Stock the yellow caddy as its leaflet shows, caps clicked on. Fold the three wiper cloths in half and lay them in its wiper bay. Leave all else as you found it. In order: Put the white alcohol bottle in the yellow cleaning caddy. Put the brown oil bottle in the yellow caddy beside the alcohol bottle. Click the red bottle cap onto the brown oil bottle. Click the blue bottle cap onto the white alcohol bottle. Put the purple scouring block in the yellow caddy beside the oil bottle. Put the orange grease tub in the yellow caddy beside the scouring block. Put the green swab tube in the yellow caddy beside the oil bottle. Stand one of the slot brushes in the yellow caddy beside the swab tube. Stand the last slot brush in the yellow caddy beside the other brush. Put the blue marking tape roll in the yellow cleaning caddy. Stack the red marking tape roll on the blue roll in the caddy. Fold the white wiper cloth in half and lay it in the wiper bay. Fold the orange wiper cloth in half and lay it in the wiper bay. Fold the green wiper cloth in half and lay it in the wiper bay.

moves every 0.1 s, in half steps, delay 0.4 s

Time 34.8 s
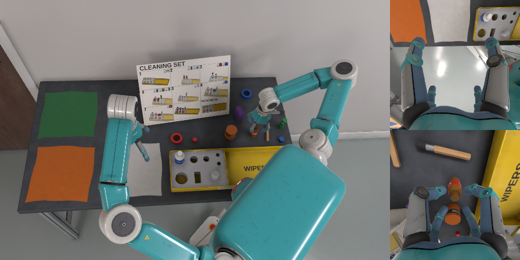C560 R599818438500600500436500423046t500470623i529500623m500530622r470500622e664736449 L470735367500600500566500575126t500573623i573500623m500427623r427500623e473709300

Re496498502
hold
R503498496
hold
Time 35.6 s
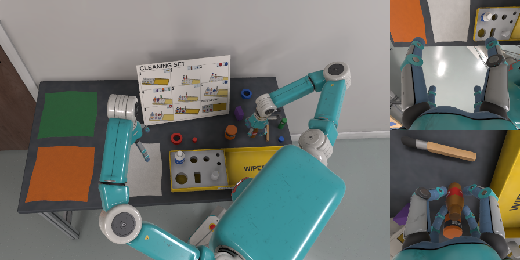C560 R599828438500600500436500423043t500472623i528500623m500528623r472500623e661741451 L470735367500600500566500575126t500573623i573500623m500427623r427500623e473709300

Rt500505500i496500500m500495500r505500500
Rt500505500i495500500m500495500r505500500
Rt500500499i495500500m500499500r505500500
Rt500503498i496500498m500495498r504500498
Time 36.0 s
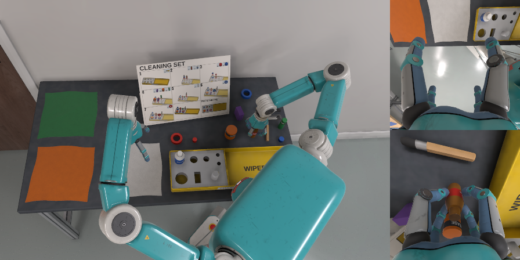C560 R599828438500600500436500423035t500476623i525500623m500524623r476500623e661741451 L470735367500600500566500575126t500573623i573500623m500427623r427500623e473709300

R500498500t500510495i487500494m500486493r513500493
Rt500516493i479500489m500478488r521500488
Rt500518492i477500488m500476487r523500487
Rt500517492
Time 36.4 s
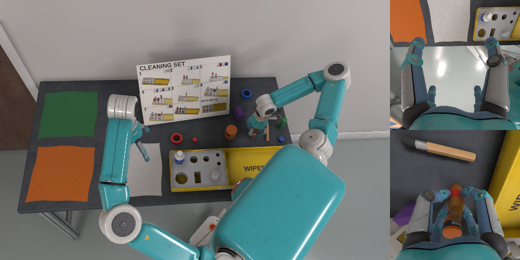C560 R599828438500600500436500423029t500479623i522500624m500522624r480500624e661741451 L470735367500600500566500575126t500573623i573500623m500427623r427500623e473709300

hold
Rm500478488
hold
R502494499
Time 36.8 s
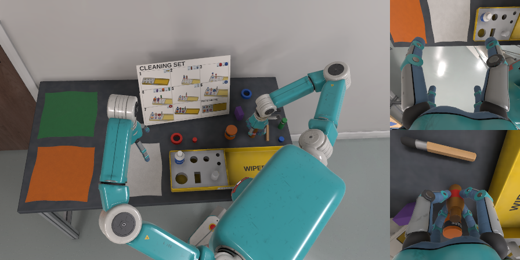C560 R599828438500600500436500423025t500481623i520500622m500519622r481500622e661741451 L470735367500600500566500575126t500573623i573500623m500427623r427500623e473709300

R502478499
R502458499
R500434500
R496416497
R484414490
R469426482
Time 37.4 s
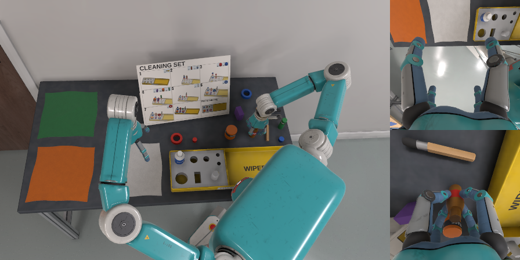C560 R599826438500600500436500423025t500481623i520500622m500519622r481500622e662740451 L470735367500600500566500575126t500573623i573500623m500427623r427500623e473709300

R448454470
R430480461e420520536
R424492457
R424496457
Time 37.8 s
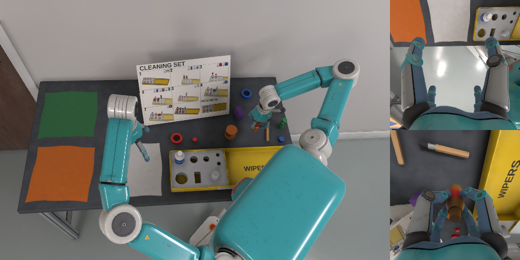C560 R597810438500600500436500423025t500481623i520500622m500519622r481500622e664733448 L470735367500600500566500575126t500573623i573500623m500427623r427500623e473709300

R424498457
R423498455
R423498455
R423498455
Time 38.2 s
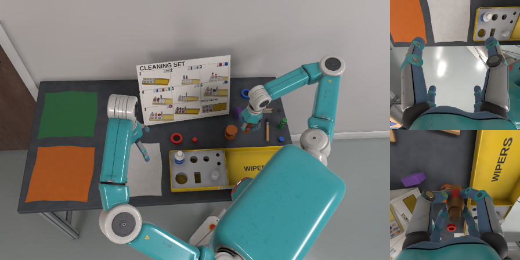C560 R583804430500600500436500423025t500481623i520500622m500519622r481500622e649736455 L470736367500600500566500575126t500573623i573500623m500427623r427500623e473709300

R424498457
R424498457e402504481
R423496455503500501500e406504476
R425496454e410508470
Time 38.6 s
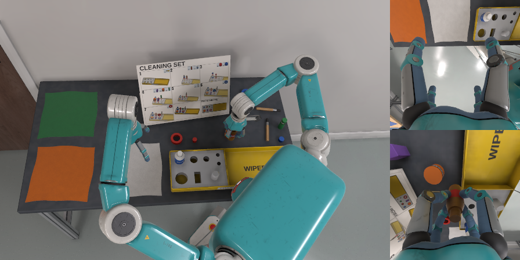C560 R565804420500600500436500423025t500481623i520500622m500519622r481500622e626742458 L470735367500600500566500575126t500573623i573500623m500427623r427500623e473709300

R425498456t500517491i478499488m500479489r523499487
R426506458
R438526463
R453546472i478499487r523499487
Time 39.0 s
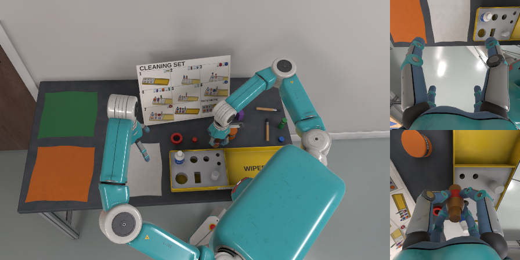C560 R548804411500600500436500424025t500481623i520500622m500519622r481500622e605744454 L470735367500600500566500575126t500573623i573500623m500427623r427500623e473709300

R477550484i478499487r523499487
R496540495i478499488r523499487
R502522499i478499488r523499487
Ri478499488r523499487
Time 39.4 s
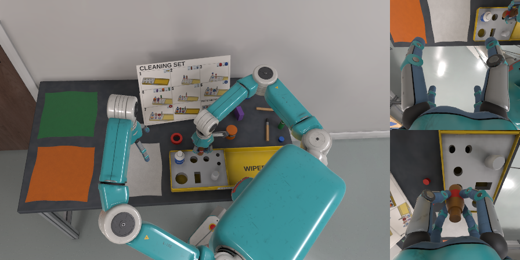C560 R532807402500600500435500424025t500481623i520500622m500519622r481500622e588747446 L470736367500600500566500575126t500573623i573500623m500427623r427500623e473709300

Ri478499488r523499487
Ri478499488r523499487
R502498499i478498488m499479489r523499487
R500500500i478498488m499479489r523498487
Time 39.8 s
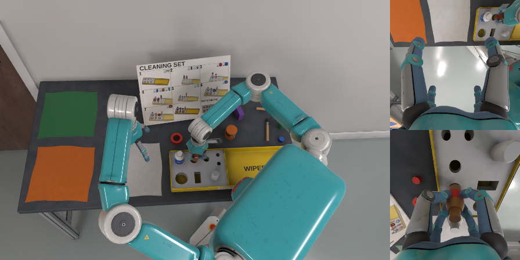C560 R529816400500600500435500424025t500481623i520500622m500519622r481500622e585753444 L470735367500600500566500575126t500573623i573500623m500427623r427500623e473709300

R497504499i478498488m499479489r523498487
R496506500i478498488m499479489r523498487
R497506499i478498488m499479489r523498487
Ri478498488m499479489r523498487
Ri478498488m499479489r523498487
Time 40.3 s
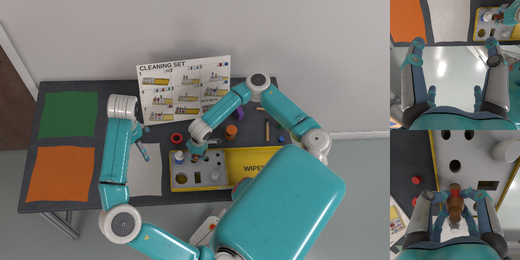C560 R529817400500600500435500424025t500481623i520500622m500519622r481500622e585753444 L470735367500600500566500575126t500573623i573500623m500427623r427500623e473709300

Ri478498488m499479489r523498487
Ri478498488m499479489r523498487
R500498500i478498488m499479489r523498487
R500500500i478498488m499479489r523498487
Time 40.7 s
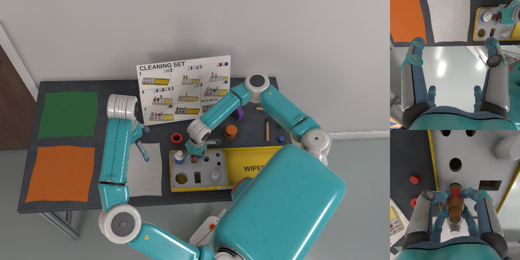C560 R528818400500600500435500424025t500481623i520500622m500519622r481500622e584754444 L470735367500600500566500575126t500573623i573500623m500427623r427500623e473709300

R502506499i478498488m499479489r523498487
R502510499i478498488m499479489r523498487
R502512499i478498488m499479489r523498487
R502514499i478498488m499479489r523498487
R501516497i478498488m499479489r523498487
R501516497i478498488m499479489r523498487
R502514499i478498488m499479489r523498487
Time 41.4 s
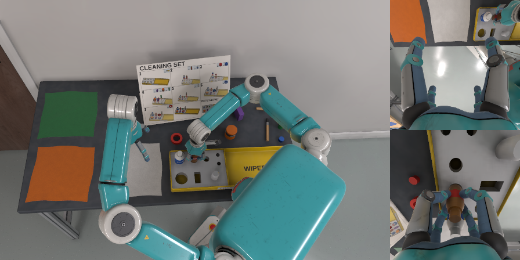C560 R528820400500600500435500424025t500481623i520500622m500519622r481500622e584755443 L470735367500600500566500575126t500573623i573500623m500427623r427500623e473709300

R502510499i478498488m499479490r523498487
R502506499i478498488m499479490r523498487
R502502499i478498488m499479489r523498487
Ri478498488m499479489r523498487
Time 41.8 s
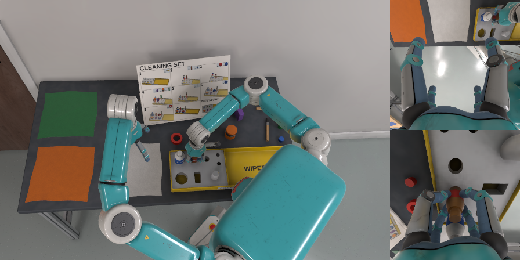C560 R528824400500600500436500424025t500481623i520500622m500519622r481500622e584758443 L470736367500600500566500575126t500573623i573500623m500427623r427500623e473709300

Ri478498488m499479489r523498487
Ri478498488m499479489r523498487
Rt500513493i483498491m499484492r518498491
Rt500505498i494499498m500494498r506499498
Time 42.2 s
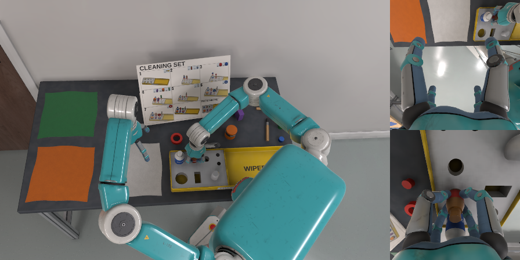C560 R528826400500600500435500424027t500480623i521500622m500520623r481500623e584759443 L470735367500600500566500575126t500573623i573500623m500427623r427500623e473709300

Rt500499500i501500500m500501500r499500500
Rt500498500i502500500m500502500r498500500
Rt500497500i503500500m500503500r497500500
Rt500496500i504500500m500504500r496500500
Rt500494500i506500500m500506500r493500500
Rt500495500
Rm500504500
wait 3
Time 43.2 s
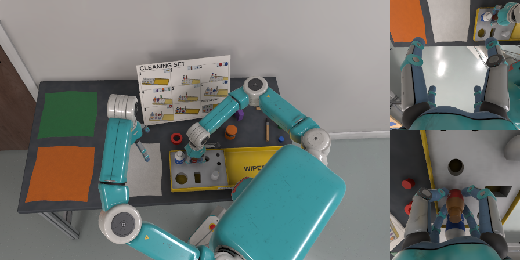C560 R528826400500600500435500424039t500474623i526500623m500526623r474500623e584759443 L470736367500600500566500575126t500573623i573500623m500427623r427500623e473709300

R502486499
R502474499
R502460499
R502450499e497468504
R499446498e497464504
R502448499
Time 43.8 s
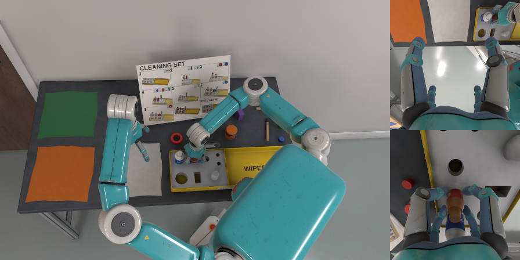C560 R528825400500600500435500424043t500472623i528500623m500528623r472500623e584758443 L470736367500600500566500575126t500573623i573500623m500427623r427500623e473709300

R502456499
R502468499
hold
R501494497
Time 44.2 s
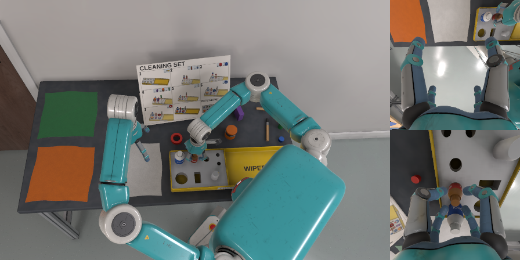C560 R528816400500600500436500424043t500472623i529500623m500528623r472500623e584752444 L470736367500600500566500575126t500573623i573500623m500427623r427500623e473709300

hold
hold
R501496515
R500494533
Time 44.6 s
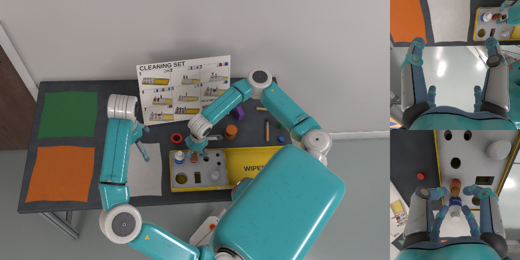C560 R528809400500600500436500424043t500472623i529500623m500528623r472500623e584749444 L470735367500600500566500575126t500573623i573500623m500427623r427500623e473709300

R503496552
R504500563i501500500
R502508568t500504499i495500499m500495499r505500499
R502518568t500501500i498500500m500498500r502500500
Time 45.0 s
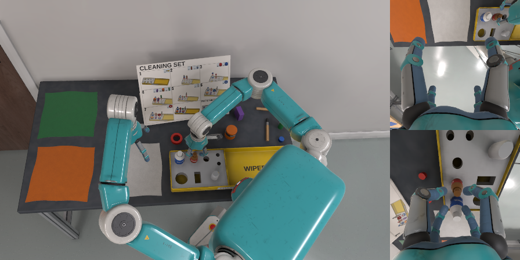C560 R528809402500600500436500424043t500472623i529500623m500528623r472500623e585748445 L470735367500600500566500575126t500573623i573500623m500427623r427500623e473709301

R502530564t500504499i494500499m500493498r507500498
R502538555500500500500t500499501i500500501m500501501r499500501
R502550537i501500501
R502558521r497500501
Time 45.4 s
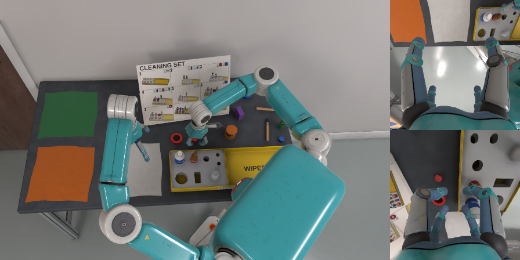C560 R528811417500600500435500424040t500474623i527500622m500527623r473500623e591749448 L470735367500600500566500575126t500573623i573500623m500427623r427500623e473709300

R500552509m500501500
R501538502
R501518497
hold
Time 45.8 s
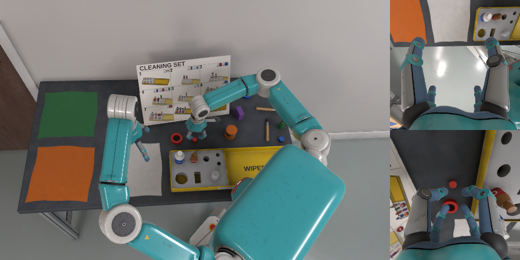C560 R528821427500600500436500424039t500473623i526500623m500526623r474500623e595753450 L470735367500600500566500575126t500573623i573500623m500427623r427500623e473709300

hold
R502502499t500501500r501500500
R502510499i499500500e500498500
R504520498t500505498i494500498m500494498r506500498
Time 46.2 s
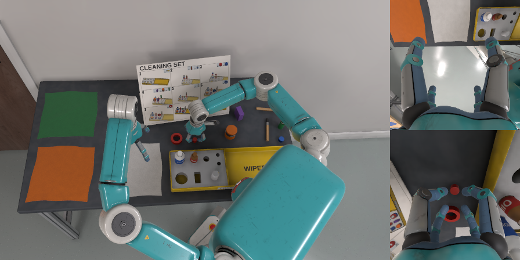C560 R528828428500600500436500424040t500473623i526500623m500526623r473500623e595759450 L470735367500600500566500575126t500573623i573500623m500427623r427500623e473709300

R504524498t500503500i497500500m500497500r503500500
R504528500t500505498i494500498m500494498r506500498
R502526499t500501501i500500501m500499501r501500501
R504520498t500503499i495500499m500495499r505500499
R504512498t500499501i501500501m500501501r499500501
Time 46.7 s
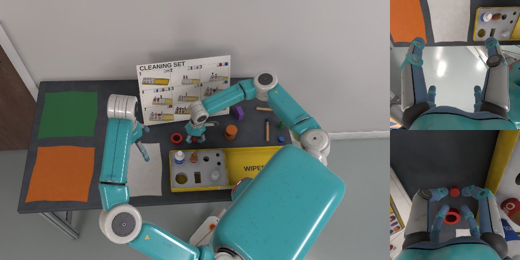C560 R528831428500600500436500424037t500475623i525500623m500525623r475500623e595759449 L470736367500600500566500575126t500573623i573500623m500427623r427500623e473709300

R502506499
hold
hold
Rt500504500i497500500m500497500r503500500
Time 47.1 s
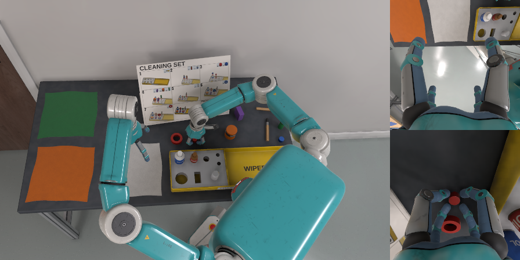C560 R529837428500600500436500424029t500479623i521500622m500521622r479500622e595762449 L470735367500600500566500575126t500573623i573500623m500427623r427500623e473709300

Ri496500500m500496500
Rt500505500i496500500r504500500
Rt500505500i496500500m500496500r504500500
Rt500505500i496500500m500496500r504500500
Rt500506499i495500500m500496500r504500500
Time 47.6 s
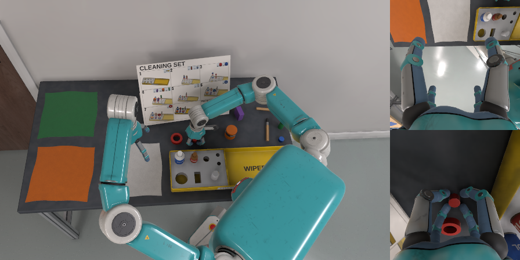C560 R529838428500600500436500424030t500478623i521500623m500522623r479500623e595763448 L470735367500600500566500575126t500573623i573500623m500427623r427500623e473709301

Rt500506499i495500500m500496500r504500500
Rt500502499i499500499m500499499r501500499
Rt500514492i480500488m500481489r519500489
Rt500526482i466500472m500466473r534500473
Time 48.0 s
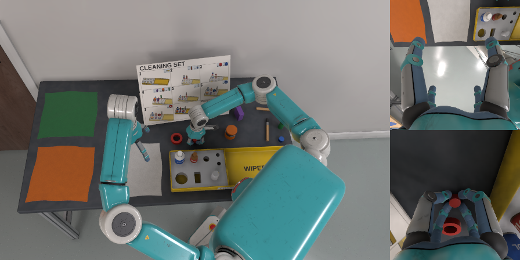C560 R529838428500600500435500424021t500483624i517500623m500517623r483500623e595763449 L470735367500600500566500575126t500573623i573500623m500427623r427500623e473709301

Rt500532473i459500459m500459460r541500459
Ri460500461m500460462r540500461
Rt500531475
Rm500461462
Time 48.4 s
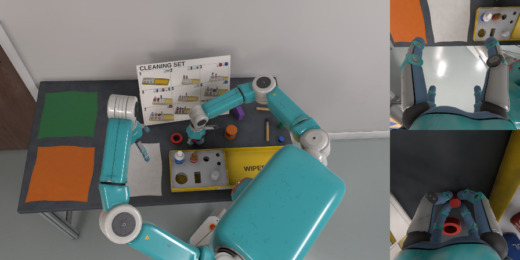C560 R529838428500600500436500424016t500485623i515500623m500515622r485500623e595763449 L470736367500600500566500575126t500573623i573500623m500427623r427500623e473709301

hold
R502494499
R502478499
R500456500
R500432500
R502416499
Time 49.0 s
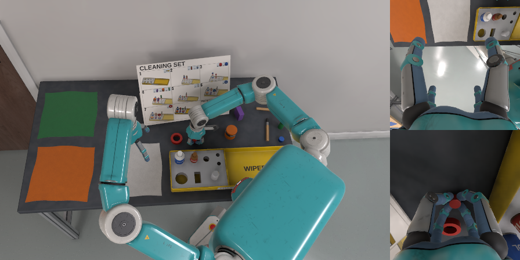C560 R529838428500600500436500424013t500487622i513500622m500514621r486500622e595763448 L470735367500600500566500575126t500573623i573500623m500427623r427500623e473709301

R504410498
R503410492
R499420471
R497436448e480462492
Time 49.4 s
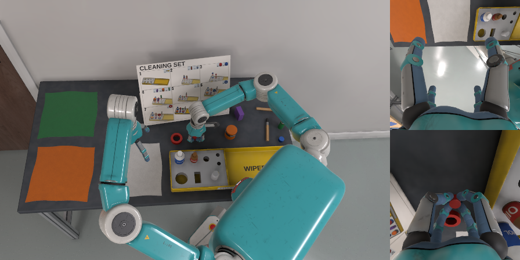C560 R529830428500600500436500424013t500487622i513500622m500514621r486500622e596759450 L470735367500600500566500575126t500573623i573500623m500427623r427500623e473709301

R498460428
R498484417
R498498412
R498502417
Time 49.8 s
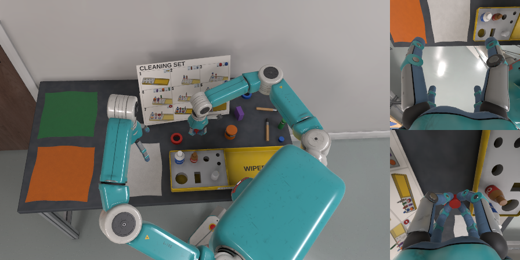C560 R529811425500600500435500424013t500487622i513500622m500514621r486500622e596749451 L470735367500600500566500575126t500573623i573500623m500427623r427500623e473709301

R499516443
R499526471
R502520490
hold
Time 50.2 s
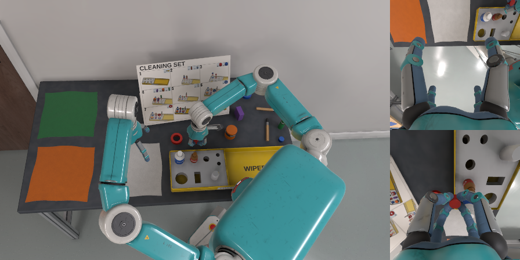C560 R528806408500600500436500424013t500487622i513500622m500514621r486500622e588747447 L470736367500600500566500575126t500573623i573500623m500427623r427500623e473709300

hold
hold
R502500499
R502504499
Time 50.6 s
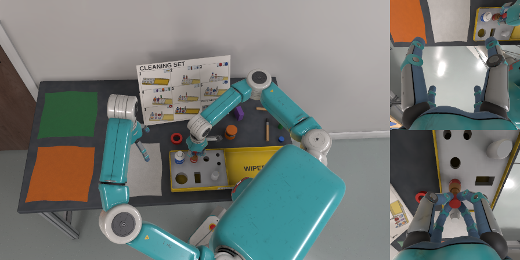C560 R528811400500600500435500424013t500487622i513500622m500514621r486500622e584750444 L470736367500600500566500575126t500573623i573500623m500427623r427500623e473709300

R502508499
R502512499
R502514499
R502512499
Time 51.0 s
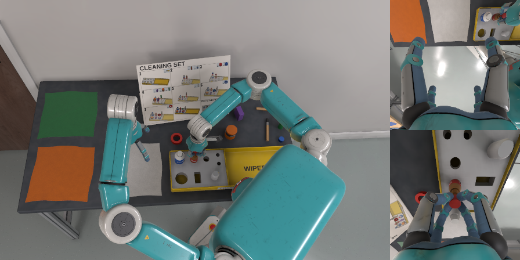C560 R528811400500600500436500424013t500487622i513500622m500514621r486500622e584750444 L470735367500600500566500575126t500573623i573500623m500427623r427500623e473709300

R500512500
R500512500
R502508499
R502506499
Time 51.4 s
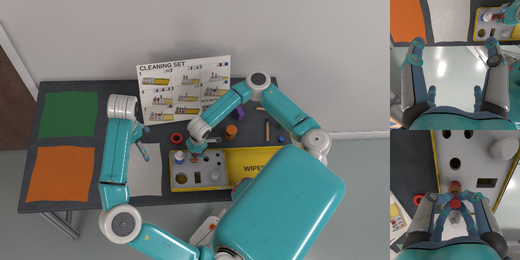C560 R528815400500600500436500424013t500487622i513500622m500514621r486500622e584751444 L470735367500600500566500575126t500573623i573500623m500427623r427500623e473709300

hold
hold
R502502499
R502506499
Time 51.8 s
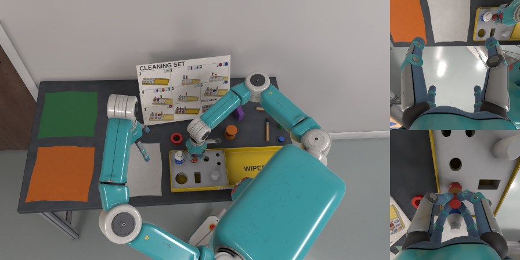C560 R528817400500600500436500424013t500487622i513500622m500514621r486500622e584753444 L470735367500600500566500575126t500573623i573500623m500427623r427500623e473709300

R502508499
R502510499t500530476i461501463r539501462
R502512499
R502514499
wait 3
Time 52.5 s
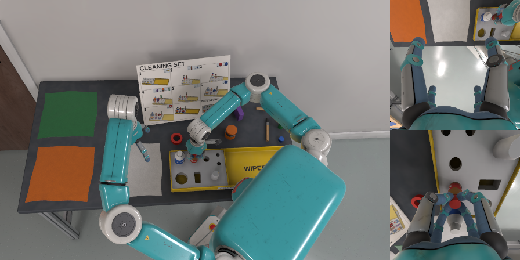C560 R527818400499600500436499424013t500487622i513500621m500513621r487500621e584754444 L470735367500600500566500575126t500573623i573500623m500427623r427500623e473709300

R502514499
R502516499
R502520499t500531475i460500462
R502522499
R504524498
R502526499
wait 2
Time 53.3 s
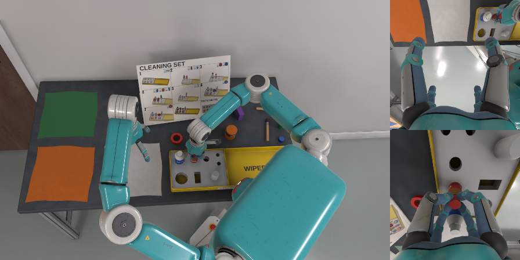C560 R527818400499600500436499424013t500487622i513500621m500513621r487500621e584754444 L471735367499600500566500575126t500573623i573500623m500427623r427500623e473709300

R504518500
R504512500
R502504499
R502498499
R502490499
R502486499
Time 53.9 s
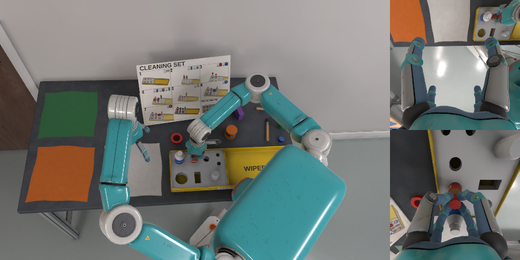C560 R527818400499600500436499424013t500487622i513500621m500513621r487500621e584754444 L470735367500600500566500575126t500573623i573500623m500427623r427500623e473709300

R502486499
hold
hold
hold
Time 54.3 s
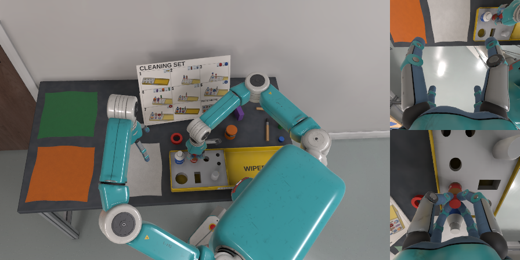C560 R528817400500600500436500424013t500487622i513500622m500513621r487500621e584754444 L470735367500600500566500575126t500573623i573500623m500427623r427500623e473709300

R502500499
R502504499
R501506497
R501504497
R502502499
